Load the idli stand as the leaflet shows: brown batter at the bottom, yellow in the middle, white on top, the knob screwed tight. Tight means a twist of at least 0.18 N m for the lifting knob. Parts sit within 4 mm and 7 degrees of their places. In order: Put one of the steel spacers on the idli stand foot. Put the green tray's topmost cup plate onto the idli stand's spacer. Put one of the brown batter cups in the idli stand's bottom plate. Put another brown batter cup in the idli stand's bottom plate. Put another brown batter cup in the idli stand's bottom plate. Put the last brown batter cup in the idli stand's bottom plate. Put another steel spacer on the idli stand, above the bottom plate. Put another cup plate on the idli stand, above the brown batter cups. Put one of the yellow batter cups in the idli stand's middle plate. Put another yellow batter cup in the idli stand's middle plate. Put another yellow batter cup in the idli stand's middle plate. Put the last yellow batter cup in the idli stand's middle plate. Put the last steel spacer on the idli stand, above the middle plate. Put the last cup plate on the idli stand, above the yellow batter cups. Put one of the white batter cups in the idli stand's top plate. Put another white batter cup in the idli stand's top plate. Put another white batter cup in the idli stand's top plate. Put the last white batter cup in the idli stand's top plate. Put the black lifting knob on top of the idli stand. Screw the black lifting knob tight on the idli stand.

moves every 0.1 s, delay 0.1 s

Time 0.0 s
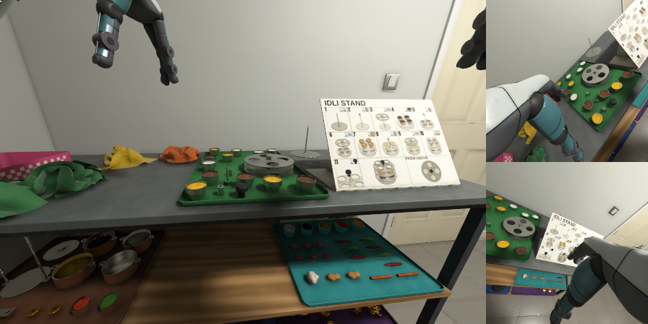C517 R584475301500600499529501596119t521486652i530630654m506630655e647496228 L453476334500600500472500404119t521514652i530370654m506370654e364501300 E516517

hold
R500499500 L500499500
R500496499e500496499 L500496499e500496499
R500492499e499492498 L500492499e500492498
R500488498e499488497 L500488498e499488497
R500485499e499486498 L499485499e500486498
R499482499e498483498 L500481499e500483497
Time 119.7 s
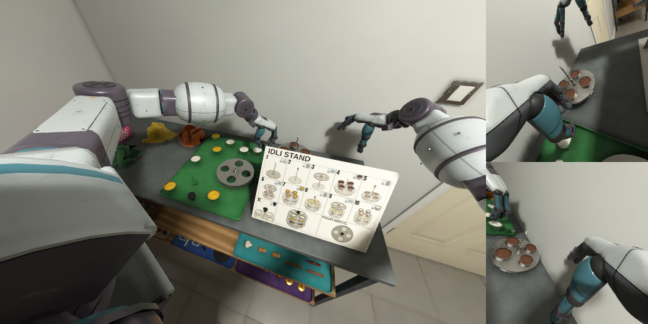C543 R625605405494598520474479594119t521486652i530630654m506630654e619562260 L525623416500600501408500461034t522470653i533414654m509415655e398545363 E542543

L450511471499503500500
L451511471499503500500
L454511473499503500500
L457511474
L464512479499502501500
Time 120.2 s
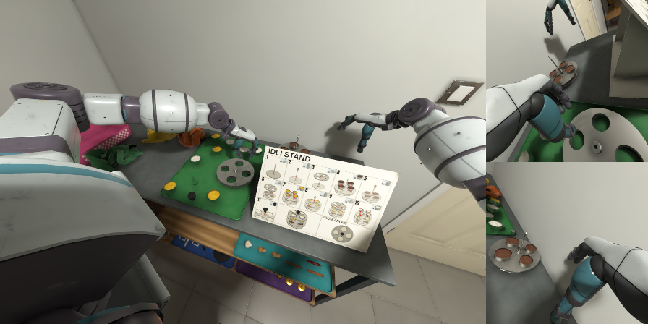C543 R625605405495598520474479594119t521486652i530630654m506630654e619562260 L501628402500600501406501466034t522470653i533414654m509415655e376542349 E542543

L472513484
L483515490
L491515495
L497511498
hold
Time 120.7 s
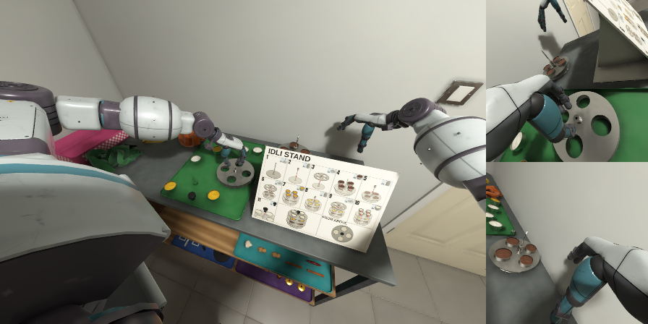C543 R626605405495598520474479594119t521486652i530630654m506630654e619562260 L488634395500600501405500467034t522470653i533414654m509415655e367539341 E542543

hold
hold
hold
hold
L503507495
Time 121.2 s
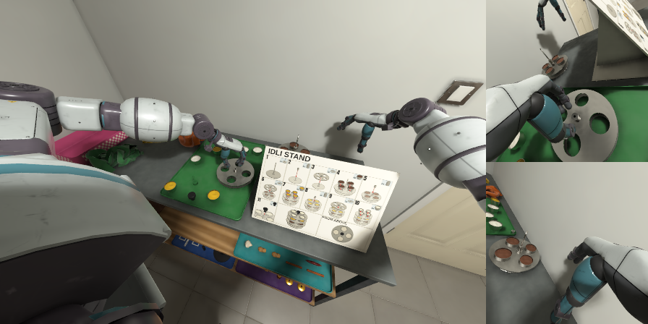C543 R626605405495598520474479594119t521486652i530630654m506630654e619562260 L488635394500600500405500467034t522470653i533414654m509415655e367539341 E542543

L505513491
L504517492
L501514497
L500509500
L500504500
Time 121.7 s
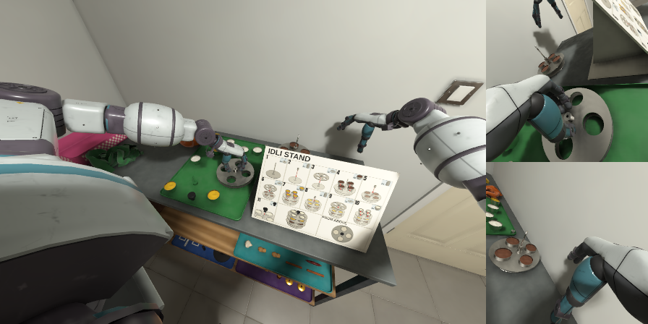C543 R625605405495598520474479594119t521486652i530630654m506630654e619562260 L489641392500600500405500467034t522470653i533414654m509415655e369540343 E542543

hold
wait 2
Lm500502500
Lt500496501i500503501m500505500
Lm500505500
Lt500495500i500504500m500505500
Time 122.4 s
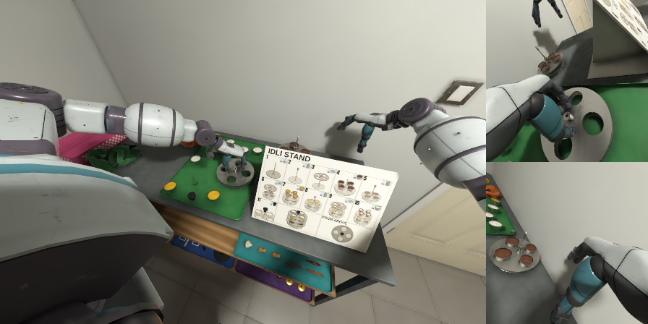C543 R625605405495598520474479594119t521486652i530630654m506630654e619562260 L489641392500600500405500467031t522469654i533415655m509418655e369541343 E542543

Lt500494500i500506500m500505500
Lt500494500i500506500m500505500
Lt500494500i500505500m500505500
Lt500493500i500506500m500505500
Lt500493500i500506500m500505500
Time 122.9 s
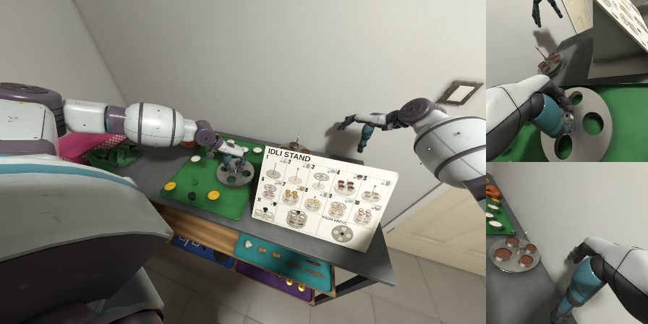C543 R625605405495598520474479594119t521486652i530630654m506630654e619562260 L489641392500600500405500467017t521462654i533423655m509425655e369541343 E542543

Lt500493499i500504499m500500499
Lt501491497i500504498m500504498
Lt502484494i499507497m499507496
L500500501t503479492i498510496m499511495
L502491502t503479493
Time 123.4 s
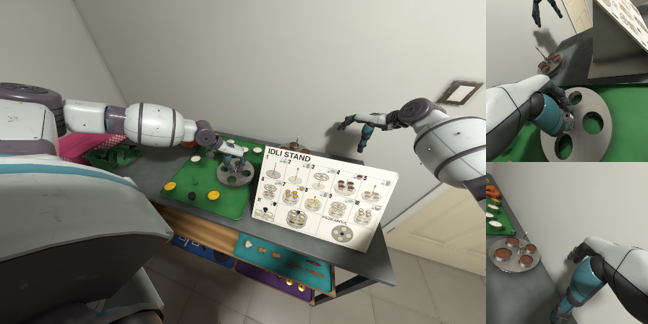C543 R625605405495598520474479594119t521486652i530630654m506630654e619562260 L489641392500600500405500467012t521458653i534425655m509426654e369541343 E542543

L506481504t502480493i498510497
L515473510t500481493
L525471516500499500500
L535471523
L541471528500498500500e530505525
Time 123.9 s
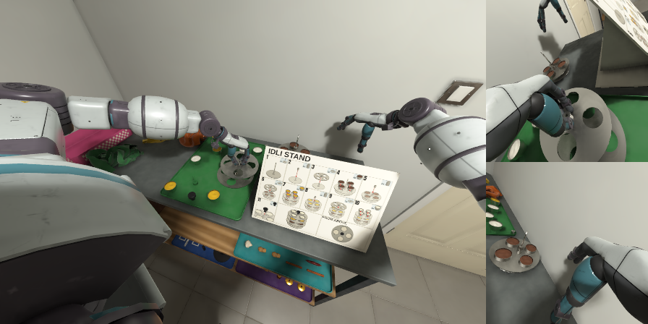C543 R626605405495598520474479594119t521486652i530630654m506630654e619562261 L496631397500600500406500467009t523456653i534426655m508427654e371541345 E542543

L545472531500498500500e534502527
L547472532500497500500
L549471530500497500500
L548474525500497500500
L549473522501497499500
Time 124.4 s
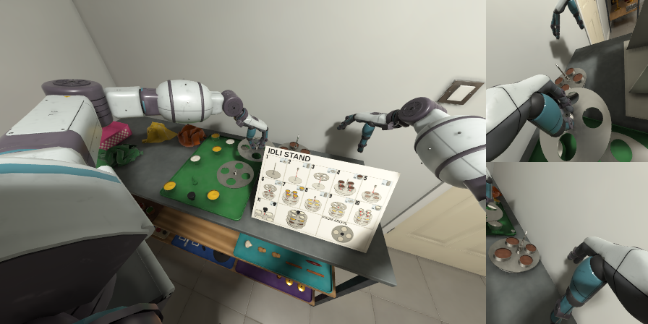C543 R625605405495598520474479594119t521486652i530630654m506630654e619562260 L518617411499600499407499463009t523456653i534426655m508427654e389542358 E542543

L551474520501497500500t499481493i498511496
L552473517501497500500
L554473514501498500500e548494519
L554474511501498500500e549493517
L555475509501498500500e550492515
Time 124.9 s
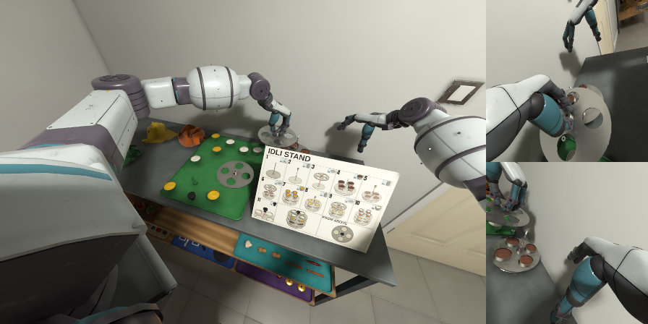C543 R625605405495598520474479594119t521486652i530630654m506630654e619562260 L544604420499600499409499459009t522456653i534426654m508427654e412543369 E542543

L554480508501498500500e549495512
L551486508501498499500e548496510
L540500506
L528513504501499500500t498481493
L513521503
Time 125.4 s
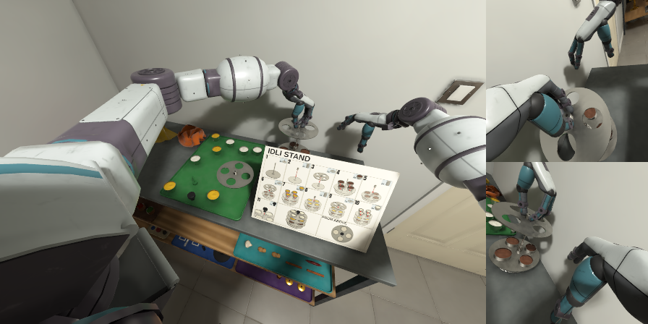C543 R625605405495598520474479594119t521486652i530630654m506630654e619562260 L568599424499600499410499456009t522456653i534426654m508427654e435540375 E542543

L505518502
L499511500
L499505499
hold
hold
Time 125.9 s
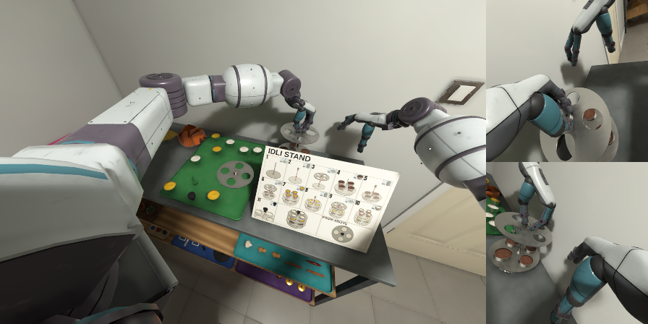C543 R625605405495598520474479594119t521486652i530630654m506630654e619562260 L571605424499600500410499456009t521457653i534426654m508427654e440543375 E542543

hold
hold
hold
L500502499
L501504498
L501506498
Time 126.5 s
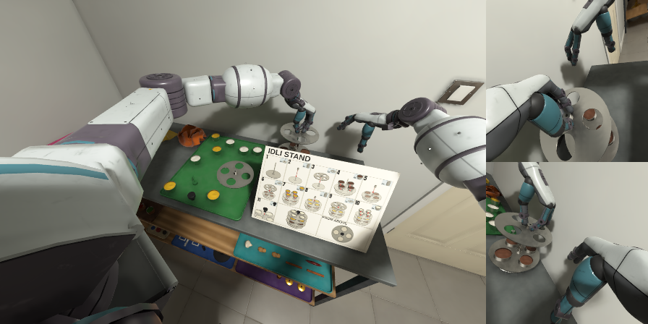C543 R625605405495598520474479594119t521486652i530630654m506630654e619562260 L571605424499600500410500456009t521457653i534426654m508427654e440543375 E542543

L501506499
L500506500
L500506500
L499506500
L500506499
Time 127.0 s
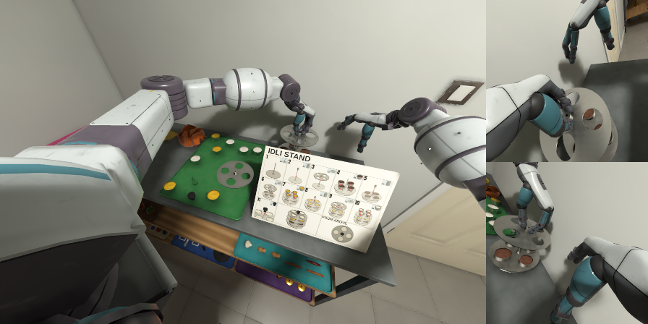C543 R625605405495598520474479594119t521486652i530630654m506630654e619562260 L571608424499600500410500456009t521457653i534426654m508427654e440545375 E542543

L500505500
hold
hold
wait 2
L500507500500502500500
L500516500500505500500
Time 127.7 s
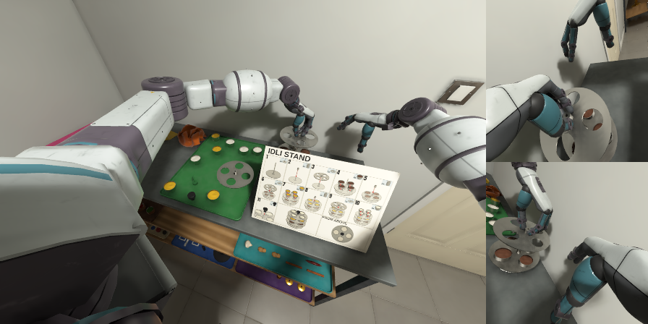C543 R625605405495598520474479594119t521486652i530630654m506630654e619562260 L571610424499600500410500456009t521457653i534427654m508427654e440546375 E542543

L500526500500506500500e502509499
L500528500500506499500e504510500
L500529500500506500500e503511499
L500526500500506500500e504512499
L500519500
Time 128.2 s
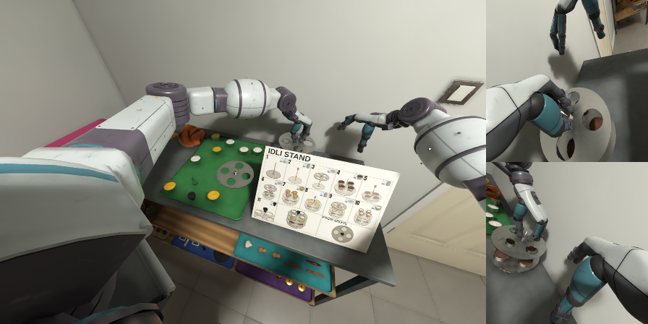C543 R625605405495598520474479594119t521486652i530630654m506630654e619562260 L571620424500600500407500463009t521457653i534427654m508427654e441550374 E542543

L500512500
L500506499
hold
L500501500
hold
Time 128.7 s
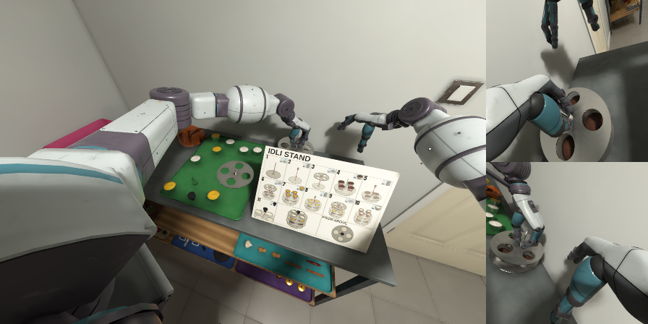C543 R625605405495598520474479594119t521486652i530630654m506630654e619562260 L571628424500600500405500467009t521457653i534427654m508427654e442553374 E542543

hold
Lt500490497i499505498m500505498
L500500500t501500500i500500501m500501500
L500499500t500501500i500499500m500499500
hold
L500499500t499500499i500499499m500499499
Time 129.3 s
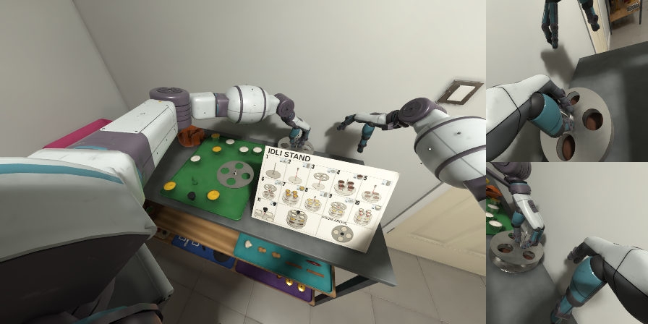C543 R625605405495598520474479594119t521486652i530630654m506630654e619562260 L571627424500600500405500467012t521459653i534426655m508426654e442553374 E542543

L499496502t500501500i500499500m500499500
L496486512t500505500i500495500m500495500
L490476524t500510500i500490500m500490500
L478471532t500512500i500486499m500488500
L467474531500499500500t500512500i499487500m500488500e482489499
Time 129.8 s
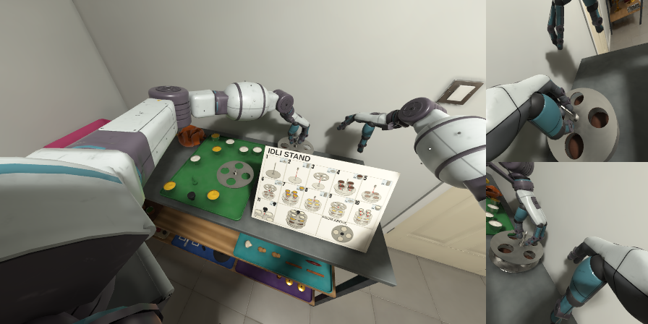C543 R625605405495598520474479594119t521486652i530630654m506630654e619562260 L569623428500600500405500467023t521464653i534420654m508421654e442552374 E542543

L454485521500497500500t501511500i499489500m501489500e467490497
L446496510500496500500t501511501i500491501m501489501e455493494
L440506501500496500500t500511500i500491500m500490500e448498490
L440508498500495500500i500494500m500493500e446498487
L441508497500495500500t500504500e448496485
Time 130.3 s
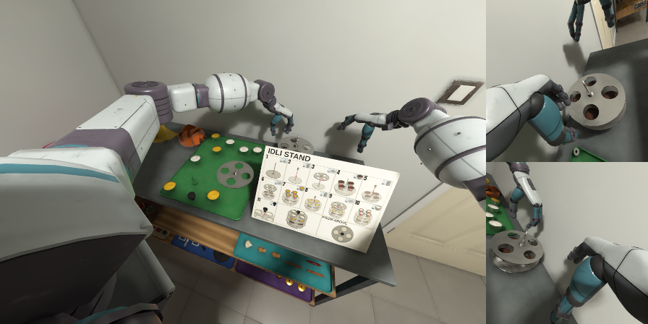C543 R625605405494598520474479594119t521486652i530630654m506630654e619562260 L550616437500600500407500464055t521480653i534403654m509404655e425548372 E542543

L441510496499495500500e451497484
L442509498499495500500e453496482
L441509498499495500500e455495481
L441510497499495500500
L441509497500495500500
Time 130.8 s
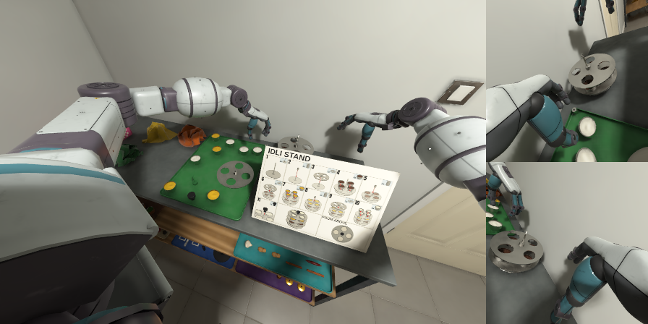C543 R625605405495598520474479594119t521486652i530630654m506630654e619562260 L517621436500600500411500455066t521485653i534399654m509399654e400546364 E542543

L442508497500495500500
L441509497499495501500
L441509497499495501500
L442509497499495500500
L445509497500496500500
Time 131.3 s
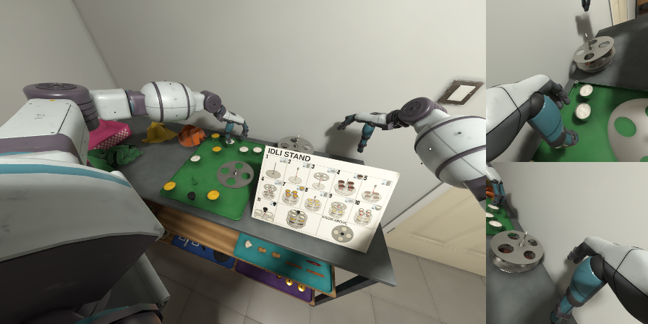C543 R625605405495598520474479594119t521486652i530630654m506630654e619562260 L490625434500600500415500448066t521485653i534399654m509399654e380543352 E542543

L448509498500496500500
L457510498
L465512498499498500500
L479515499
L489515500
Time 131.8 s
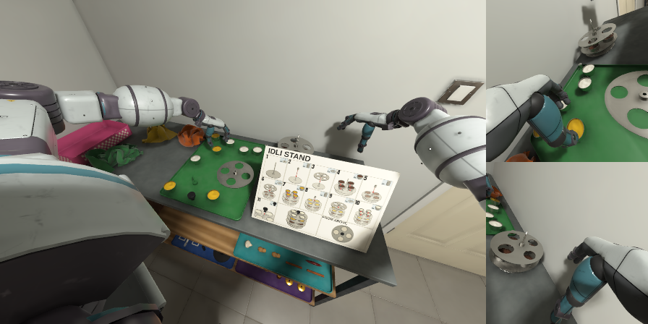C543 R625605405495598520474479594119t521486652i530630654m506630654e619562260 L464630433500600500418500443066t521485653i534399654m509399654e368539342 E542543

L497510501
hold
L500501500
hold
hold
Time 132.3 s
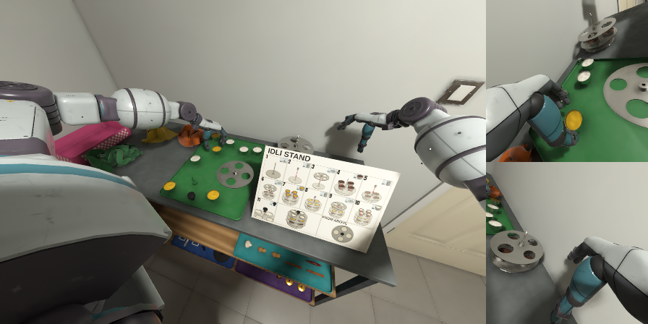C543 R625605405495598520474479594119t521486652i530630654m506630654e619562260 L461634433500600500418500442066t521485653i534399654m509399654e367539341 E542543

L500500500
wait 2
L501508500
L501515499
L501519499
L501514500
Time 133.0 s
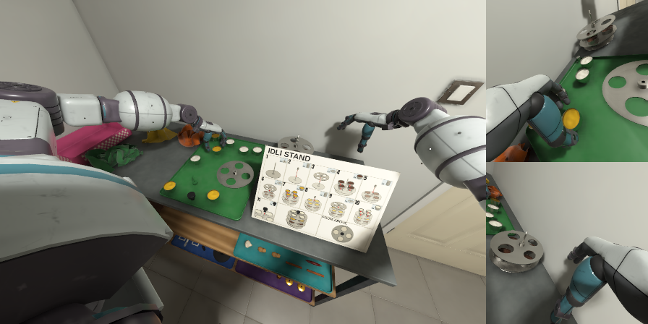C543 R625605405495598520474479594119t521486652i530630654m506630654e619562260 L461638433500600500418500442066t521485653i534399654m509399654e368539342 E542543

L501508500
L500503500
hold
hold
hold
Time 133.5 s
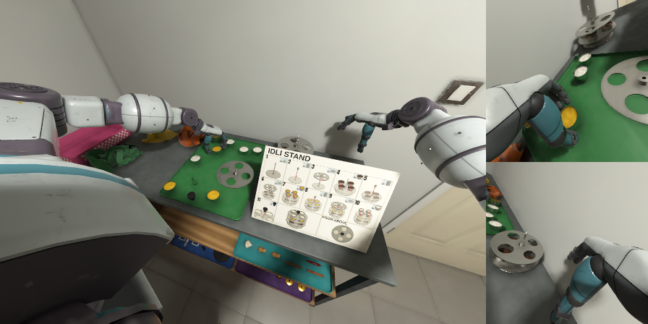C543 R625605405495598520474479594119t521486652i530630654m506630654e619562260 L461641433500600500418500442066t521485653i534399654m509399654e369540343 E542543

Lt500497500i500502500m500502500
Lt500493500i500505500m500505500
Lt500490500i500509500m500508500
Lt500490500i500510500m500510500
Lt500499500i500501500m500501500
Lt500494499i500502500m500502499
